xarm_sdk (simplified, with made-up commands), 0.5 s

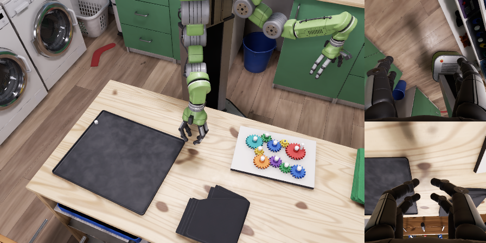R 402 -420 112, 15 -21 -97, 83 55 1, 22, tips 18 -19 147, 18 19 146, -18 19 147, -18 -19 147. L 397 350 97, 0 0 -100, 0 -100 0, 126, tips 18 74 147, 18 -74 147, -18 -74 147, -18 74 147. Base. Camera 1037 -808 1148, -55 30 -78, 52 85 -4
right.set_servo_cartesian([402.1, -419.7, 112.4, 179.7, 15.1, 123.3])
right.set_gripper_position(150)
right.move_thumb(18.3, -19.2, 147.0)
right.move_index(18.4, 19.1, 146.3)
right.move_middle(-18.4, 18.9, 146.5)
right.move_ring(-18.4, -19.1, 146.7)
left.set_servo_cartesian([397.4, 349.8, 97.0, -180.0, 0.1, 0.0])
left.set_gripper_position(850)
left.move_thumb(18.4, 74.0, 146.6)
left.move_index(18.4, -74.1, 146.5)
left.move_middle(-18.4, -74.1, 146.5)
left.move_ring(-18.4, 74.1, 146.5)
base.move(0.0, 0.0, 0.0)

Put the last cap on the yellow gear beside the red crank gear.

right.set_servo_cartesian([313.3, -505.3, 111.8, 180.4, 15.0, 101.4])
right.set_gripper_position(146)
right.move_index(18.4, 19.7, 146.3)
right.move_middle(-18.4, 19.0, 146.5)
right.move_ring(-18.4, -18.7, 147.0)
left.set_servo_cartesian([397.3, 349.8, 97.1, -180.0, 0.1, 0.0])
base.move(0.0, 0.1, 0.0)
